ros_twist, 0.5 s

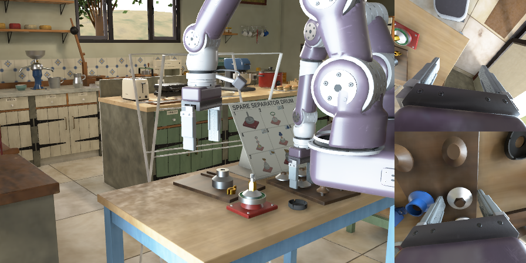R 322 -366 873, 0 1 -100, 33 94 0, 78. L 381 163 1111, 0 0 -100, 0 100 0, 94. Base. Camera -114 940 1315, 54 -82 -20, -84 -55 -1

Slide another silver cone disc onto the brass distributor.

right_twist: {linear: {x: 0.002, y: -0.002, z: 0.000}, angular: {x: 0.00, y: 0.00, z: 0.00}}
right_gripper: {position: 0.050}
left_twist: {linear: {x: 0.000, y: 0.000, z: 0.000}, angular: {x: 0.00, y: 0.00, z: 0.00}}
left_gripper: {position: 0.094}
cmd_vel: {linear: {x: 0.000, y: 0.000}, angular: {z: 0.000}}
